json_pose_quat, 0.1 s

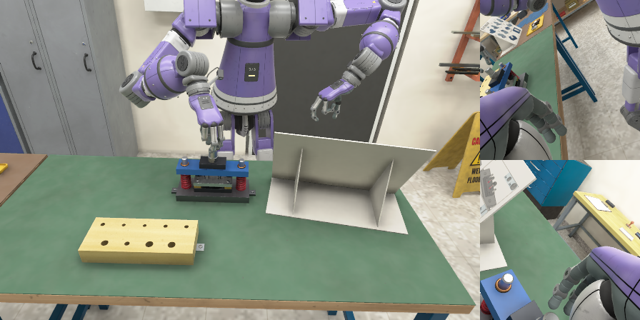R 427 -180 176, 0 0 -100, 96 29 0, 23, tips 10 27 124, 24 62 125, 2 68 125, -10 43 56. L 220 240 144, 0 0 -100, -9 100 0, 59, tips 15 -10 125, 24 -83 126, 6 -84 125, -10 -40 66. Base. Camera 1204 -237 632, -82 15 -55, 15 99 3
{"right": {"position": [0.427, -0.180, 0.176], "rotation": [0.002, 0.597, 0.802, -0.001], "gripper": 0.023, "thumb": [0.010, 0.027, 0.124], "index": [0.024, 0.062, 0.125], "middle": [0.002, 0.068, 0.125], "ring": [-0.010, 0.043, 0.056]}, "left": {"position": [0.220, 0.240, 0.144], "rotation": [0.002, -0.045, 0.999, -0.001], "gripper": 0.059, "thumb": [0.015, -0.010, 0.125], "index": [0.024, -0.083, 0.126], "middle": [0.006, -0.084, 0.125], "ring": [-0.010, -0.040, 0.066]}, "base": [0.000, 0.000, 0.000]}

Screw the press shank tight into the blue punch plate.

{"right": {"position": [0.426, -0.180, 0.175], "rotation": [0.001, 0.597, 0.802, -0.002], "gripper": 0.037, "thumb": [0.013, 0.021, 0.124], "index": [0.024, 0.072, 0.124], "middle": [0.005, 0.073, 0.125], "ring": [-0.010, 0.042, 0.061]}, "left": {"ring": [-0.010, -0.040, 0.065]}}
